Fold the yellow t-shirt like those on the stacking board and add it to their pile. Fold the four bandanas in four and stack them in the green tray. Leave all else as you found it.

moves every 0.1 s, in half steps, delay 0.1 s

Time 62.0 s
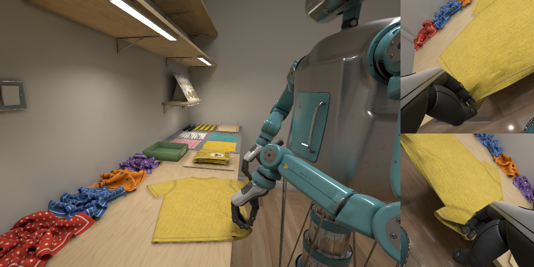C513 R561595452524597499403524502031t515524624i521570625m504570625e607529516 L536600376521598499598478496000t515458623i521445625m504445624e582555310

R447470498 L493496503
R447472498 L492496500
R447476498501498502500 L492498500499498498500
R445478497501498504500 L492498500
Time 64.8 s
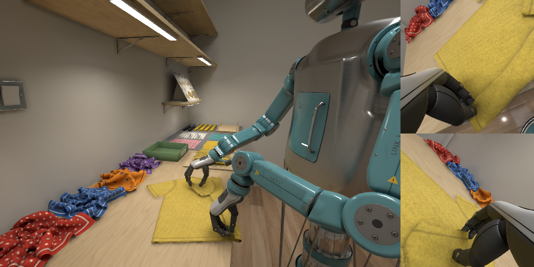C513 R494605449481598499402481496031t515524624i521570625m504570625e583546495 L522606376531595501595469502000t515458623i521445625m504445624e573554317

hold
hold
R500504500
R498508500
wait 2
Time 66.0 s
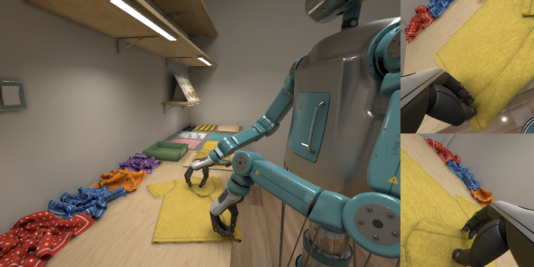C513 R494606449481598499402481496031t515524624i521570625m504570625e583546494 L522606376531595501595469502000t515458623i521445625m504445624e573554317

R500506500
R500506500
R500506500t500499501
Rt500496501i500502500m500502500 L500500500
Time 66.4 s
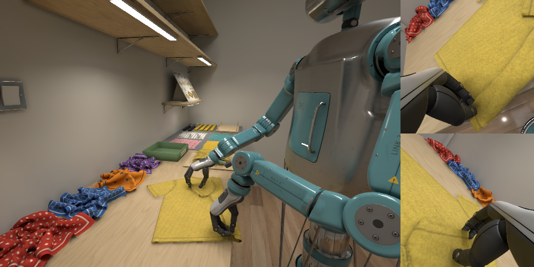C513 R494606449481598499402481496031t515524624i521570625m504570625e583546494 L522605376531595501595469502000t515458623i521445625m504445624e573554317

R496504501
R494504501t500495500i500503500m500502500
R494504501t500493500i500504500m500503500
R496504501t500495500i500502500m500502500
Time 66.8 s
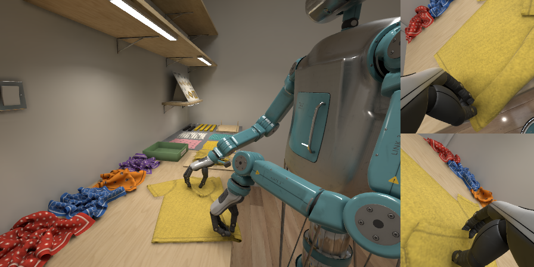C513 R493606448482598499402482496037t515521624i521572625m504572625e583546493 L522605376531595501595469502000t515458623i521445625m504445624e573554317

R496504501501500502500t501492500i500505500m500505500
R494504501t501494500i500502500m500503500
R494504501t501491500i500506500m500506500
R494504501i500502500m500502500
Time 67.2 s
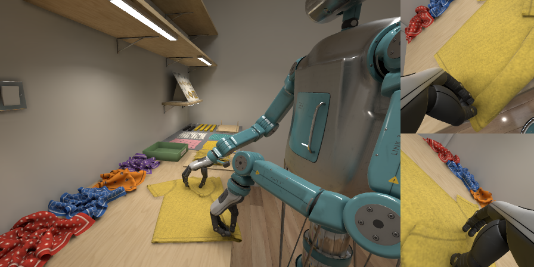C513 R492606448481598499402481496047t515515624i521577625m504577625e582546493 L522605376531595501595469502000t515458623i521445625m504445624e573554317

R496502501500500500500t501490500i500506500m500505500
R496504501t501493500i500502500m500502500
R496504501t501489500i500506500m500506500
R496504501t500491500
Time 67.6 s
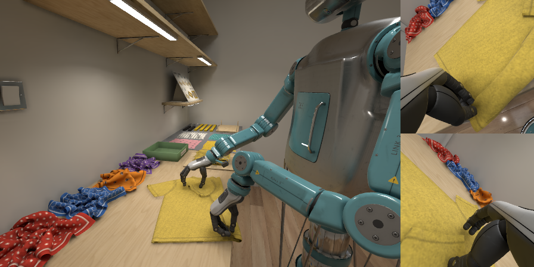C513 R490606449481598499402481496058t516509624i521581626m504581625e581546492 L522605376531595501595469502000t515458623i521445625m504445624e573554317

hold
R500506500
hold
Rt499497500
Rt499498500
Rt499499500
hold
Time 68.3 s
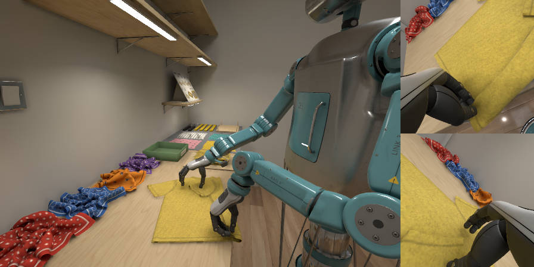C513 R489605449481598499402481496066t515505624i521585626m504585625e580546492 L522605376531595501595469502000t515458623i521445625m504445624e573554317

Rt499500500 Lt501494498i500505498m501500500
L500498500t500503500i500498500m500495501
Rt500501500 L500496500t500513501i501490500m500489501
Lt500516501i500488500m500488501
R502504500t500501500 L500496500
R502498500t500502500
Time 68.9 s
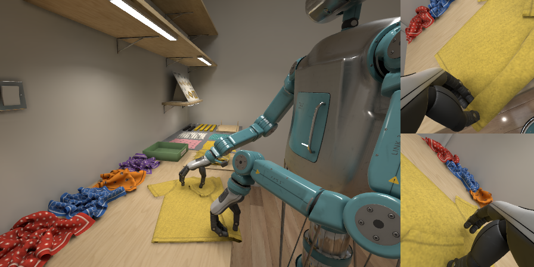C513 R490606448481598499402481496065t515506624i521585626m504585625e580546492 L522605376531595501595469502021t515470624i521435625m504434625e573554316

R500494500 L498496500
R500490500
R500484500 L500492500
R500478502t500501500 L500484500
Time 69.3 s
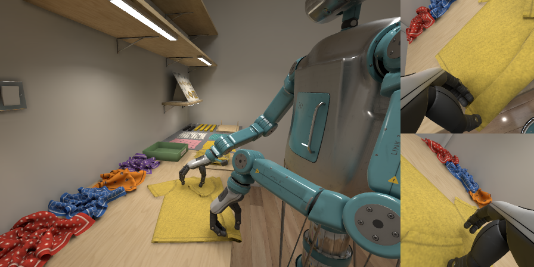C513 R490604448481598499402481496063t515507624i521585626m504585625e580546493 L522604376531595501595469502027t515474624i521432625m504432625e573554316

R500472502 L500478500
R500470500 L500476500
R500478498 L500482500
R500490500 L500490500
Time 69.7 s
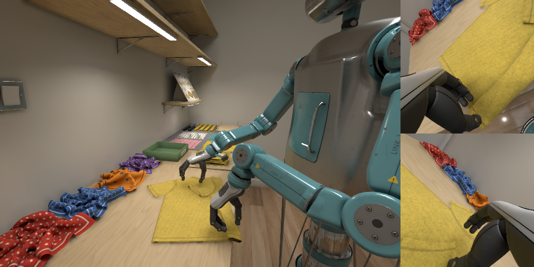C513 R490598448481598499402481496063t515508624i521585625m504585625e580545495 L522600376531595501595469502027t515474624i521432625m504432625e573554316

hold
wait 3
B501500500
B510500500
B525500500
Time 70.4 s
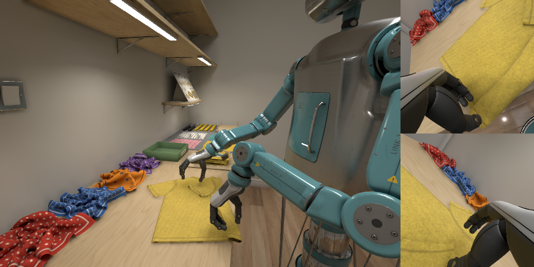C513 R490598449481598499402481496063t515508624i521585625m504585625e580544495 L522599376531595501595469502027t515474624i521432625m504432625e572554316

B538500500
B542500500
R498500500 B535500500
B520500500
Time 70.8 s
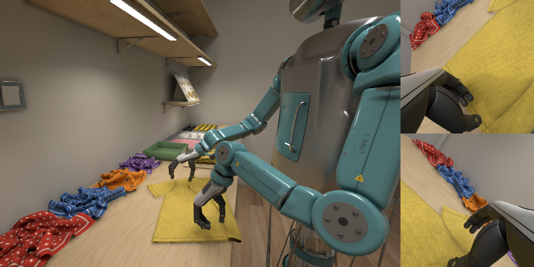C513 R475598450481598499402481496063t515508624i521585626m504585625e566544496 L507599377531595501595469502027t515474624i521432625m504432625e558554317

hold
hold
hold
hold
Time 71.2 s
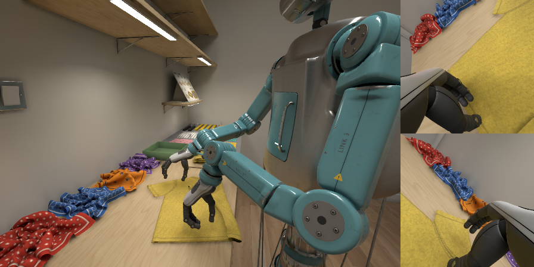C513 R471598450481598499402481496063t515508624i521585625m504585625e561544496 L503599377531595501595469502027t515474624i521432625m504432625e553554317

hold
hold
Rm500499500 L498498500
R492498498500496498500t500506500i500494500m500494500 L488496497499500504500t500498500i500501500m500501500
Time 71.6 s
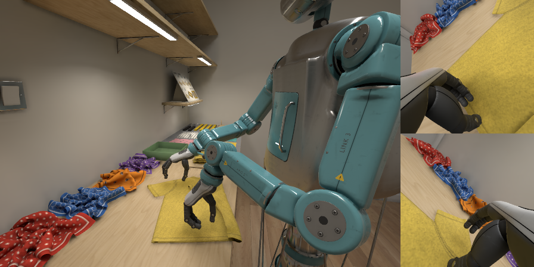C513 R471598450481598499402481496063t515508624i521585625m504585625e561544496 L503599377531595501595469502027t515474624i521432625m504432625e553554317

R480496497501492496500t500512500i500489500m500488500 L474494496501500506500t500494499i500503499m500503499
R466496496502488492500t500512500i500488500m500488500 L457490492500500510500t500499500i501500500m500501500
R456496494500484490500t500511500i500488500m500488500 L441490490500500516500i500499501
R450496492500480490500t500509500i500494500m500495500 L432492490500500518500t500503501m500499500
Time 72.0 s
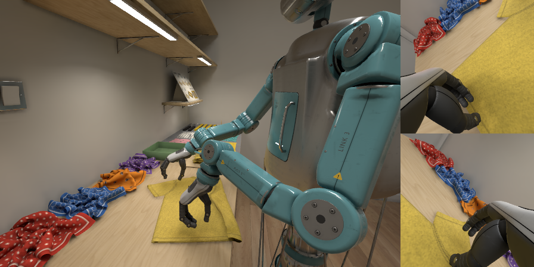C513 R468597449483598499402483492048t515515624i521578626m504577625e557543496 L499598377528596501596472502023t515471624i521434625m504434625e551553317

R448498492500480490500t500503500i500495500m500495500 L432496490500500518500m500499500
R446502493502480490500t500503500i500497500 L434500493500498518500
R444506493503482488500m500499500 L433506494499498520500
R444516493503482488500t500508498i500494498m500497499 L435516495499498520500
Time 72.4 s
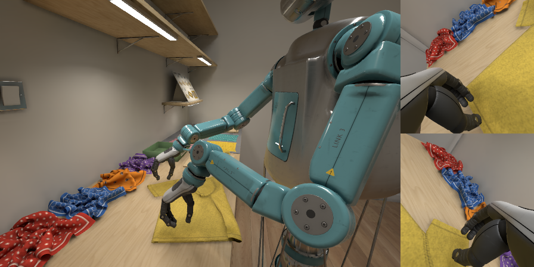C513 R457597448491600498403491477029t516524625i521568626m504568625e544537493 L483597374514599501599486503027t515474624i521432626m504433625e547552318

R448522492502482490500t500502500i500499500m500499500 L439524496500498518500
R460522495502486492500i500501500 L453524497499498514500
R472518497501492496500 L467518498500498510500
R486510499500496498500m500501500 L486510499
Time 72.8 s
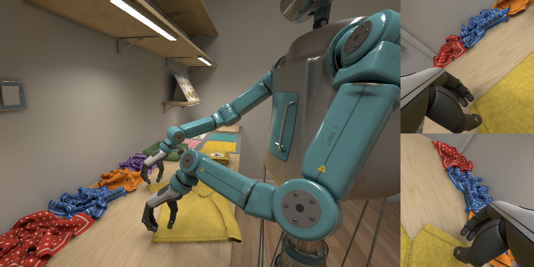C513 R447601446499600500406499465024t515527624i521566625m504567625e532532484 L470601373502600500600498504027t515474625i521432626m504433625e544551320

L496504499
R500500500
hold
hold
R500510500 L500510500e497498497
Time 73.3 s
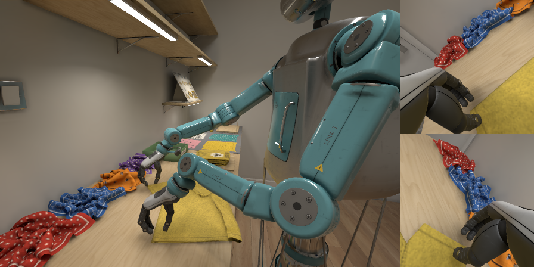C513 R445602446500600500407500463026t515527625i521567625m504568625e530531481 L468602373500600500600500505027t515474625i521432626m504433625e544551321

R500522500 L500520500
R500528500 L500526500
R500524500 L500524500
R502514500 L502516500
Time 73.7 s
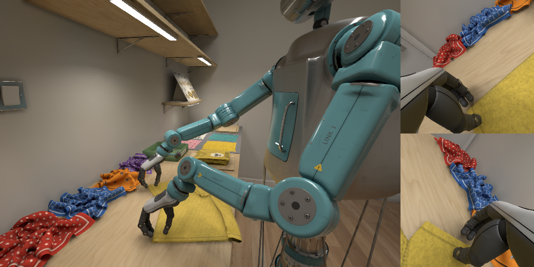C513 R445606446500600500407500463026t515527625i521567625m504568625e530532479 L468606373500600500600500505027t515474625i521432626m504433625e544551321

hold
hold
hold
R500502500
R500504500 L500502500
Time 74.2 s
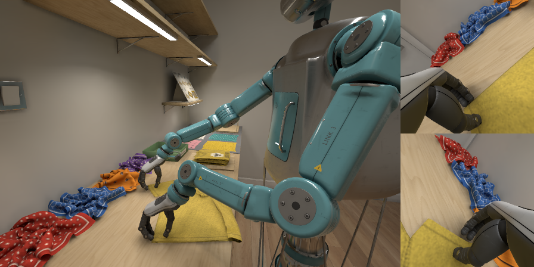C513 R445608446500600500407500463026t515527625i521567625m504568625e530532478 L468608373500600500600500505027t515474625i521432626m504433625e544551322

R500506500 L500506500
R500506500 L500506500
L500508500
hold
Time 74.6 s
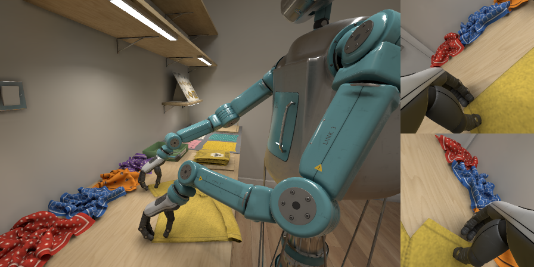C513 R445608446500600500407500463026t515526624i521567625m504568625e530532477 L468608373500600500600500505026t515474624i521432626m504433625e544551322

Rt500502500i500499500 L500506498t500497499i500503499
R502508500t500506499i500497500m500498500 L502504499t501493499i500506499m500502500
R504506501t500504500i500496500m500496500 L504504499t501489498i500508498m500503499
R505506503t500505499i500498500m500499500 L504504499t501489497i500507498m500504499
